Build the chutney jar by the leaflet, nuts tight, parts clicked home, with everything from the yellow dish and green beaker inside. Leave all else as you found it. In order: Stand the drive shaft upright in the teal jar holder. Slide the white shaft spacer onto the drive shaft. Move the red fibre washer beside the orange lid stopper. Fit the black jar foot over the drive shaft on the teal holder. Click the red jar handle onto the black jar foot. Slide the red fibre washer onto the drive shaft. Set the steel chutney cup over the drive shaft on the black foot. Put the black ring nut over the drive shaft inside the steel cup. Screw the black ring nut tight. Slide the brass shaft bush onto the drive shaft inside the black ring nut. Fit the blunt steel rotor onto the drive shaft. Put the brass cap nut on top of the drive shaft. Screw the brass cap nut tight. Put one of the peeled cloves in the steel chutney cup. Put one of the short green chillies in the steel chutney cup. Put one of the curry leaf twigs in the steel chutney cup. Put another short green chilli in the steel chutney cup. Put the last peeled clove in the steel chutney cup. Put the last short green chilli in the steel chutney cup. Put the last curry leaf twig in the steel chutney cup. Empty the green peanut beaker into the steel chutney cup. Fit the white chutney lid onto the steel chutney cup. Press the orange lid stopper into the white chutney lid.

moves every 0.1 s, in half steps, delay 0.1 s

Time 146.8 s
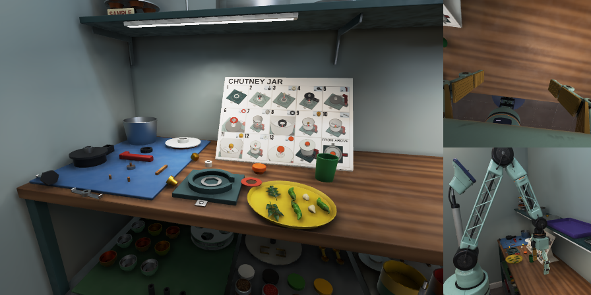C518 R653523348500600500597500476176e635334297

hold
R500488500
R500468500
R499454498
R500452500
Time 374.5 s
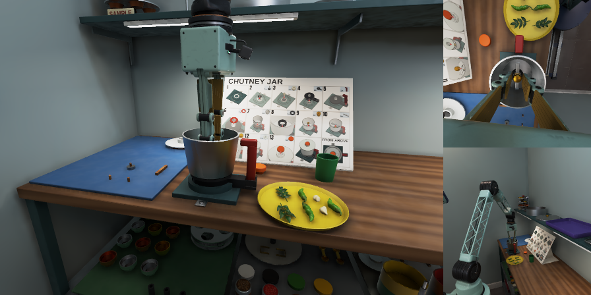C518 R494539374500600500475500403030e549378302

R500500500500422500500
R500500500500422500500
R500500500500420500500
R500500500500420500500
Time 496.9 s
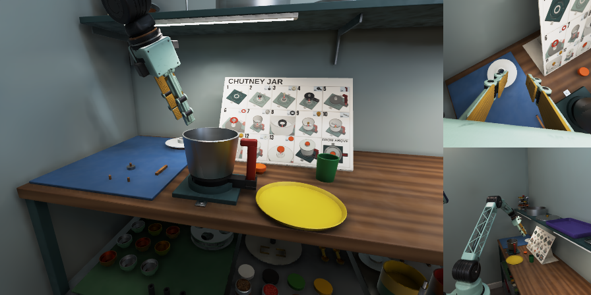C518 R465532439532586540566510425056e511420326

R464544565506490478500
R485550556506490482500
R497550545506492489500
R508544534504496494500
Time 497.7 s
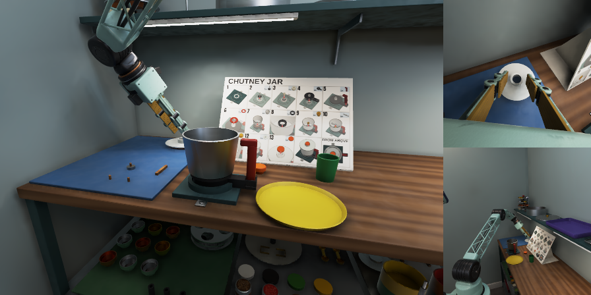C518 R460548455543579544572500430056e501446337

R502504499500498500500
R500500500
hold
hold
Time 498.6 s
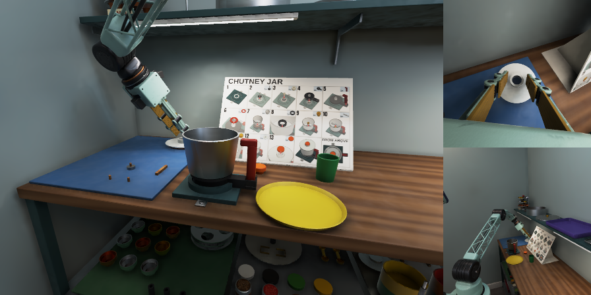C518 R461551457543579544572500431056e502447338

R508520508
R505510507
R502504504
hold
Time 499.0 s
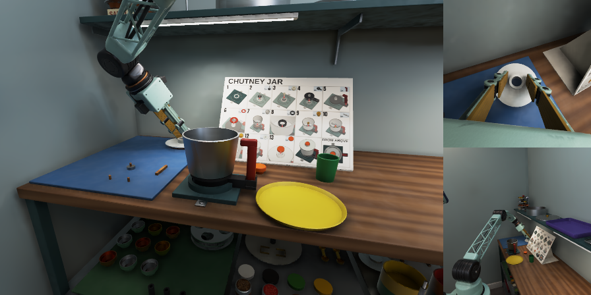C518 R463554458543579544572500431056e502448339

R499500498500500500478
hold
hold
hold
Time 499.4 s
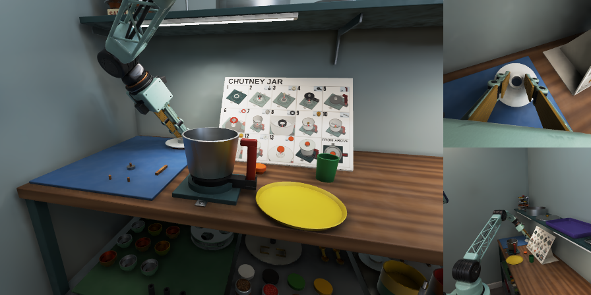C518 R463554458543579544572500431042e502448339

hold
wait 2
R500500500501500502490
hold
R500500500500500500500
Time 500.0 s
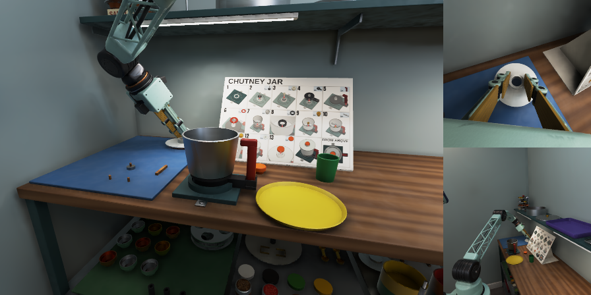C518 R463554458543579544572500431041e503448339

hold
hold
hold
R500490500
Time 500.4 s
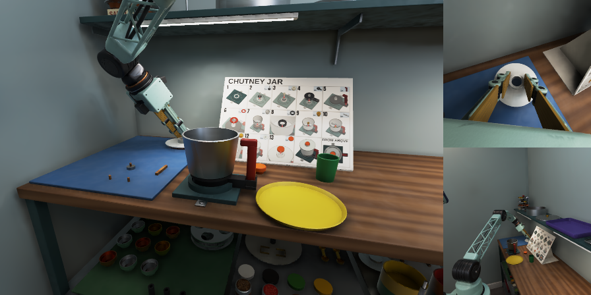C518 R463554458543579544572500431041e502448339

R500478496
R500458480
R499444461
R500434437
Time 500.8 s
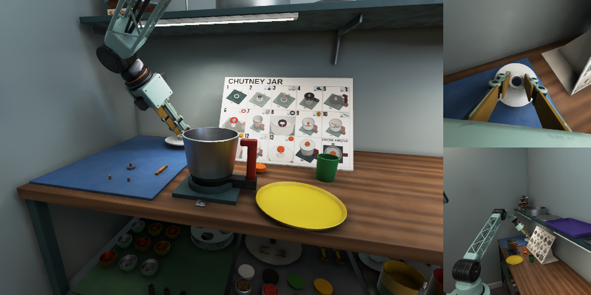C518 R463550456542579545572500431041e503444337

R500430422
R500428413
R501430410
R504434412
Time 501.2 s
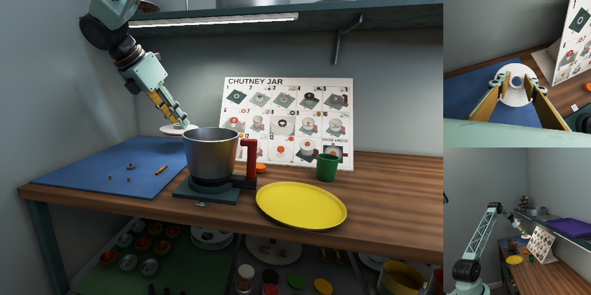C518 R462535441541578547573502432041e506425325

R506440411
R510446409
R515454407
R518462403
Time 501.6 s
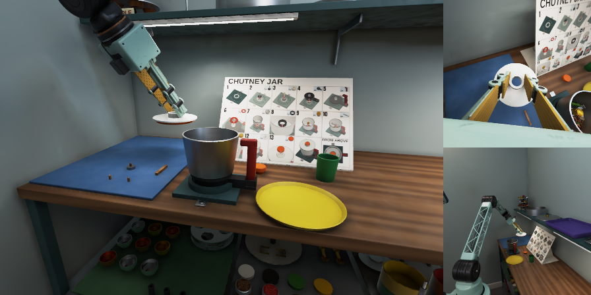C518 R464522421541578546573502432041e510408311

R522470404
R527478400
R532484400
R535492396
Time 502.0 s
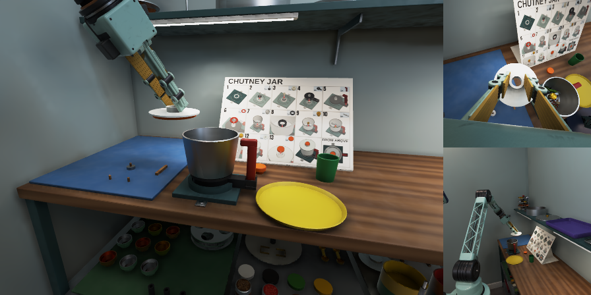C518 R468515400541578547573502432041e516393297

R538498395
R538500395
R541500402
R550500429
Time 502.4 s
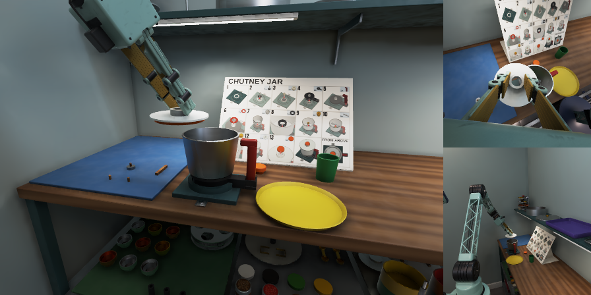C518 R477514375541578547573502432041e524380280

R558500467
R561504507
R559510532
R542518532
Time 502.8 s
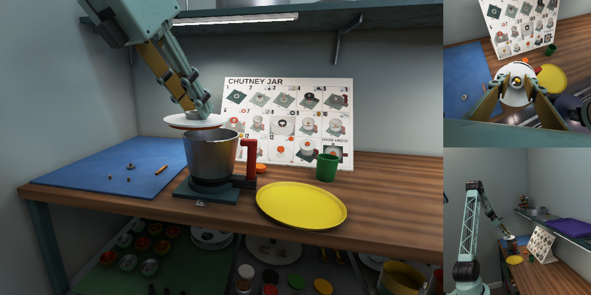C518 R488514368542579546573501432041e530376278

R520520517499500498500
R507518506
R502514504
R500506500
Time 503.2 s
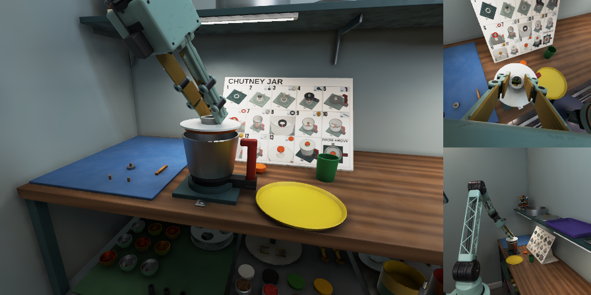C518 R494518373543579544572499431041e532376282

hold
hold
hold
hold
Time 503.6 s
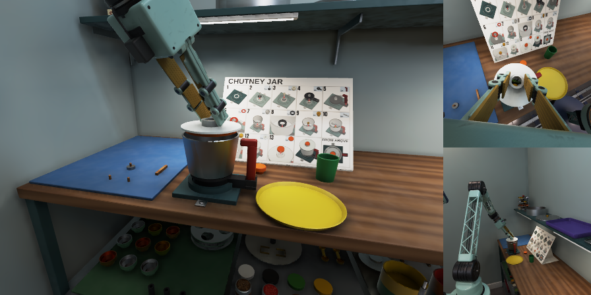C518 R494519373543579544573500431041e531377282

hold
hold
hold
hold
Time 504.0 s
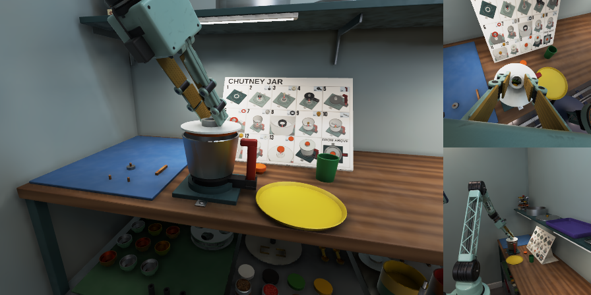C518 R494519373543579544572499431041e531377282

hold
R498504501
R498506501
R499510503
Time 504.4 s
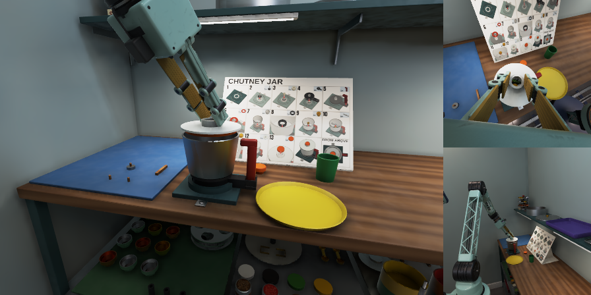C518 R494520373543579544572500431041e531377283

R500512500
R500510500
R500506500
hold
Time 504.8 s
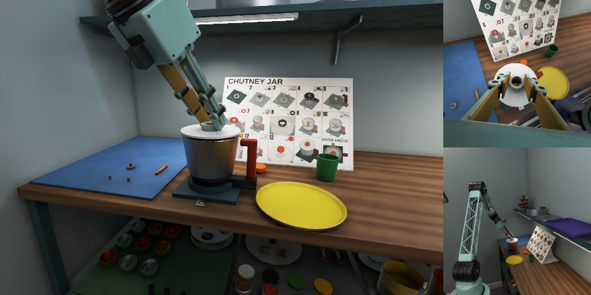C518 R494522373543579544572499431041e530378283

hold
hold
hold
hold
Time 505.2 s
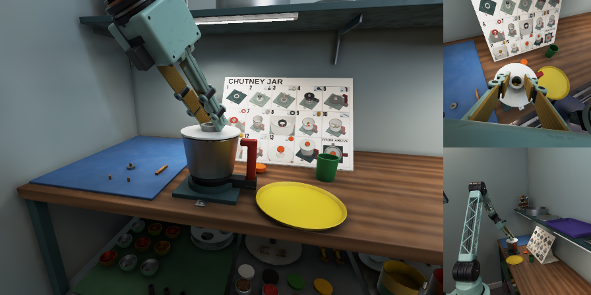C518 R494522374543579544573500431041e530378284

R500506500
R503512501
R503520501
R503524503
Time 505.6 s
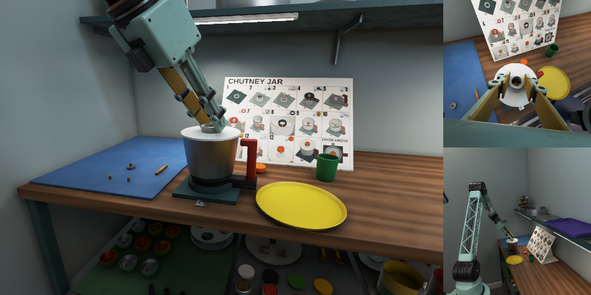C518 R494523374543579544572500431041e529378284

R503528503500500500500
R504532505
hold
hold
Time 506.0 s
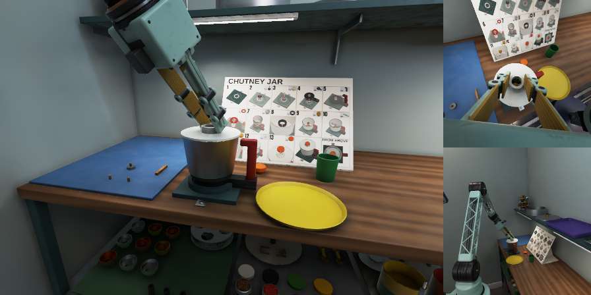C518 R494523374543578545573500431041e529379284

hold
hold
hold
R503524503
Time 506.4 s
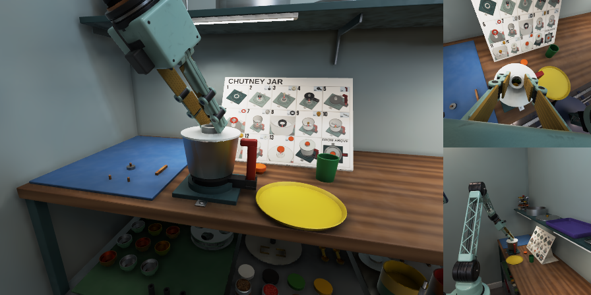C518 R494523374543578545573500431041e529379284

R503516503
R501508502
R500500500
R500498500
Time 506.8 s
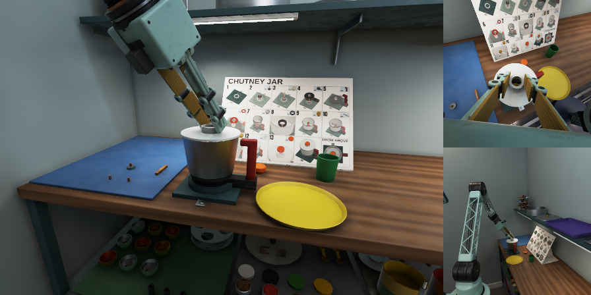C518 R494523374543578545573500431041e529379284

hold
hold
hold
hold
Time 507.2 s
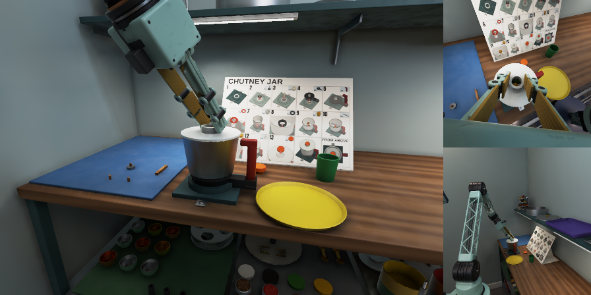C518 R494523374543578545573500431041e529378284

hold
hold
hold
hold
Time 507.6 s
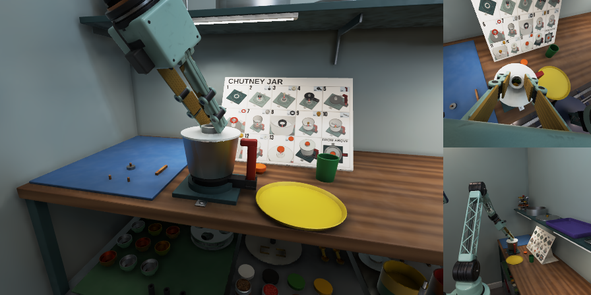C518 R494523374543578545573500431041e529378284

hold
hold
hold
hold
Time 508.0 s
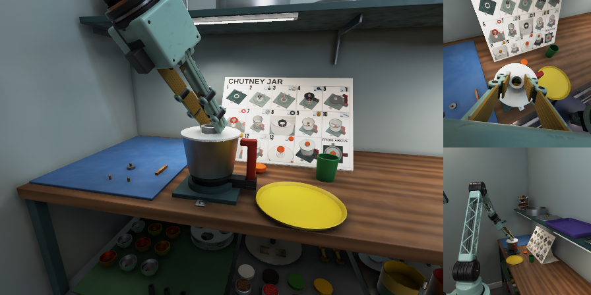C518 R494523374543578545573500431041e529378284

hold
hold
hold
hold
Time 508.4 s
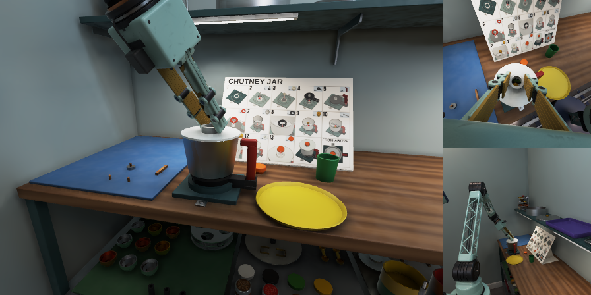C518 R494523374543578545573500431041e529378284

hold
hold
hold
hold
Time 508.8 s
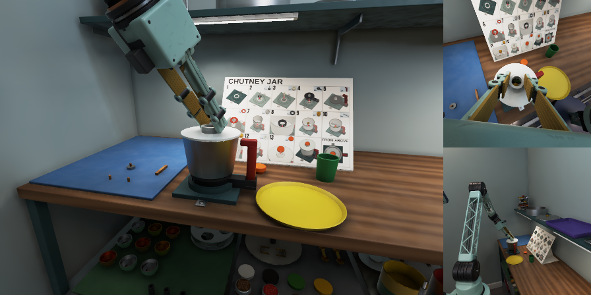C518 R494523374543578545573500431041e529378284

hold
hold
R500498500498500501511
hold
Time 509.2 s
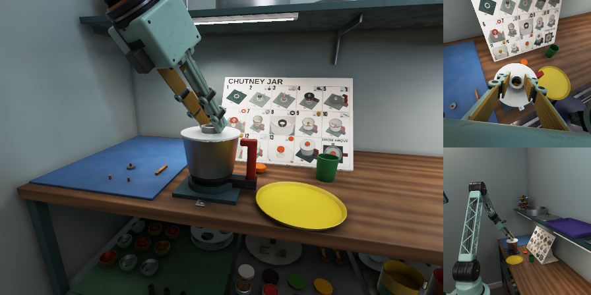C518 R494523374543578545573500431041e529378284

hold
hold
hold
hold
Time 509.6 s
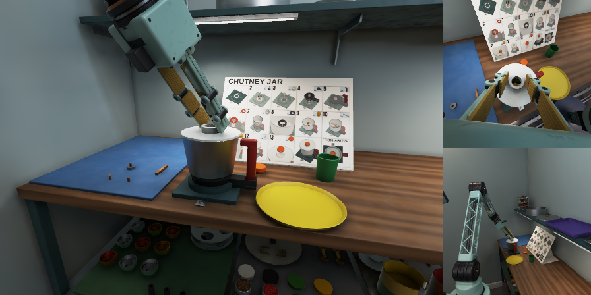C518 R494523374543579545573500431053e529378284

hold
hold
hold
hold
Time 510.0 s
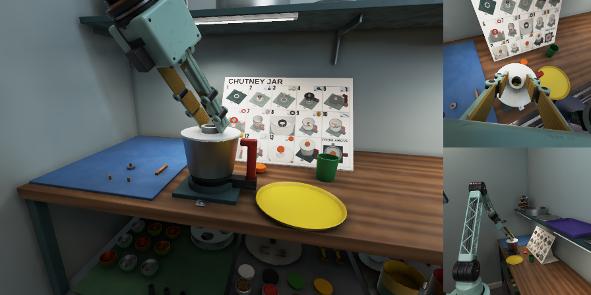C518 R494523374543579544573500431053e529378284

hold
hold
hold
hold
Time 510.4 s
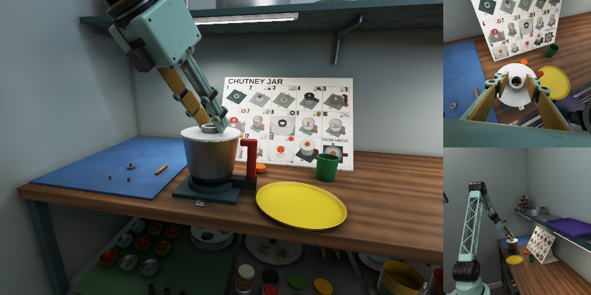C518 R494523374543579544573500431053e529378284

hold
hold
hold
hold
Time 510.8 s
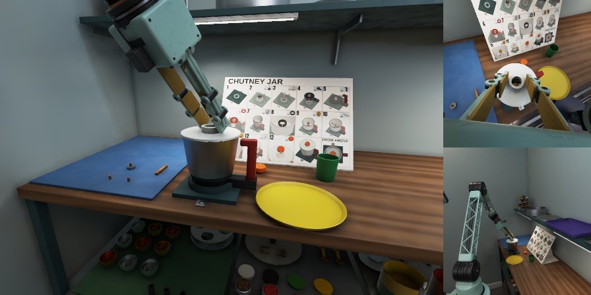C518 R494523374543579544573500431053e529378284

hold
hold
hold
hold
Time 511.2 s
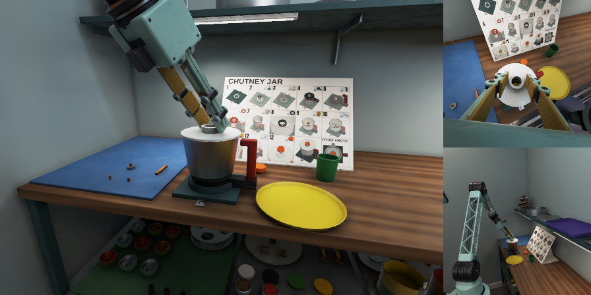C518 R494523374543579544573500431053e529378284

hold
hold
hold
hold
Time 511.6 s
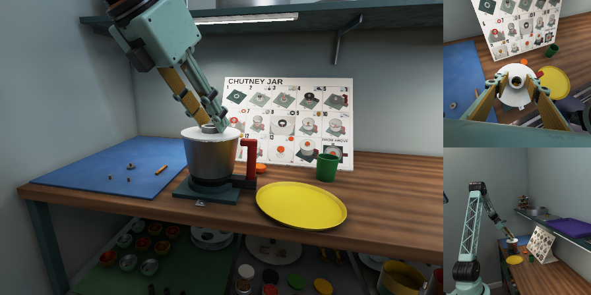C518 R494523374543579544573500431053e529378284

hold
hold
hold
hold
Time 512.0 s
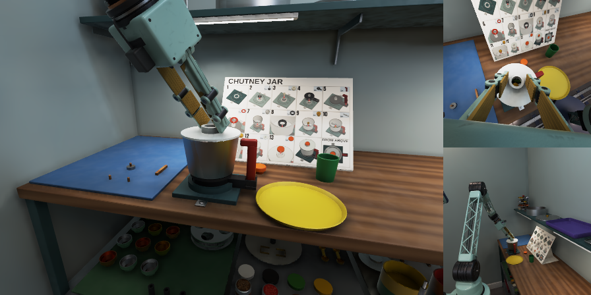C518 R494523374543579544573500431053e529378284

hold
hold
hold
hold
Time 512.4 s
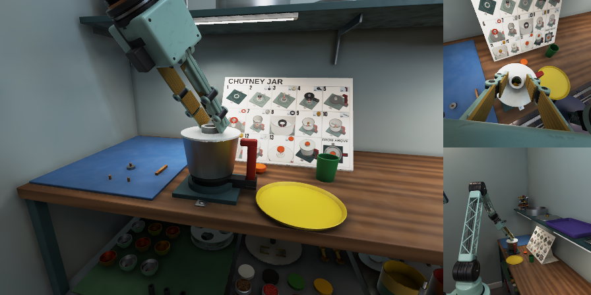C518 R494523374543579544573500431053e529378284

hold
hold
hold
hold
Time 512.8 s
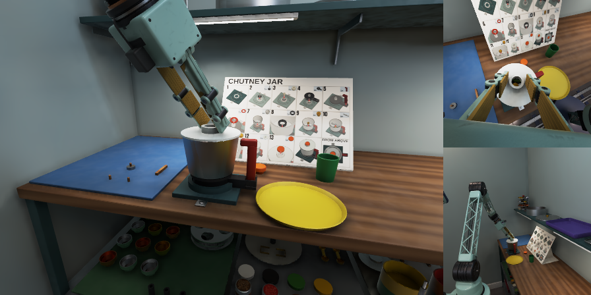C518 R494523374543579544573500431053e529378284

hold
hold
hold
hold
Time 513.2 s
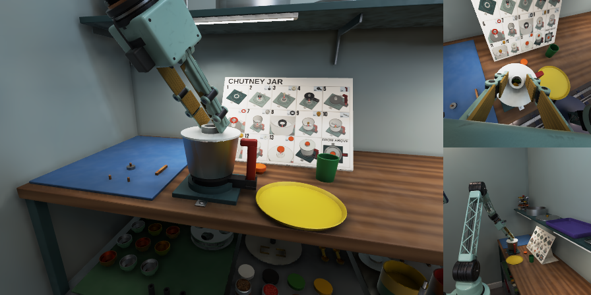C518 R494523374543579544573500431053e529378284

hold
hold
hold
hold
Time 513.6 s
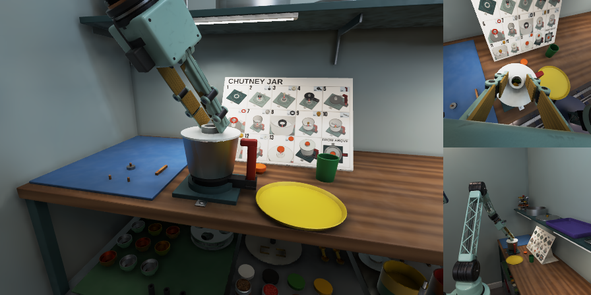C518 R494523374543579544573500431053e529378284

R500490500
R506478504
R523466514497500503500
R540460529492500508500
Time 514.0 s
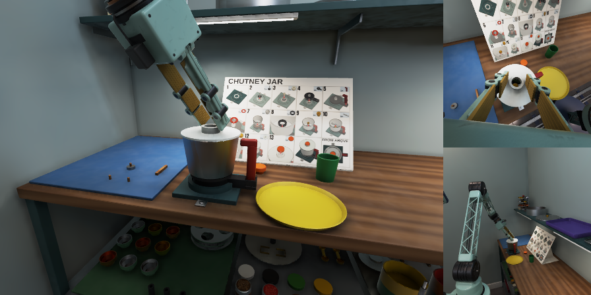C518 R494521374543579544573500431053e531377283

R561464542489500511500
R570478549488500512500
R570504547486500513500
R561530542487500514500
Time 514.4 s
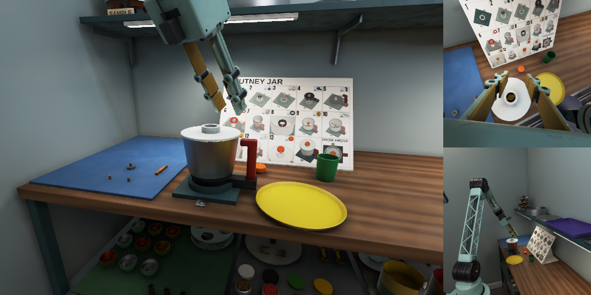C518 R506514382537585539573500431053e544371285

R552560535488500514500
R546578531488500512500
R541588530488500512500
R540586529488500514500
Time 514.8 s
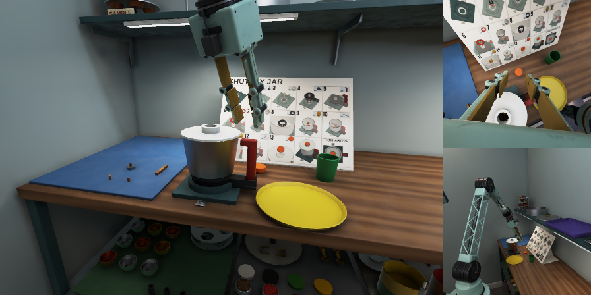C518 R519528391527592528573499431053e552374298

R538580523488500514500
R533570521489500511500
R525556518494500507500
R516542513498500505500
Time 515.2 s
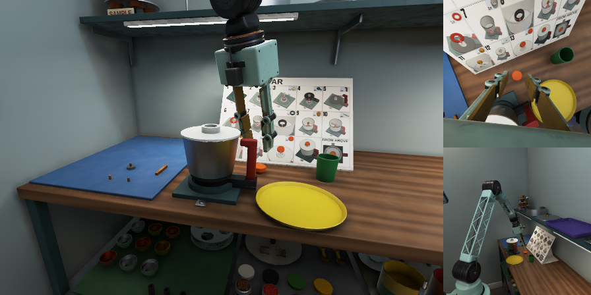C518 R527544396520596519572499431053e554380310

R507526506
R503516503
R502506499
R502502499500500500500
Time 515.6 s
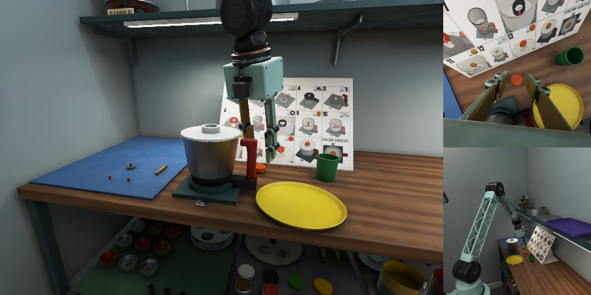C518 R528550397518597519572500431053e555381312

hold
hold
hold
R501508502
R502518504
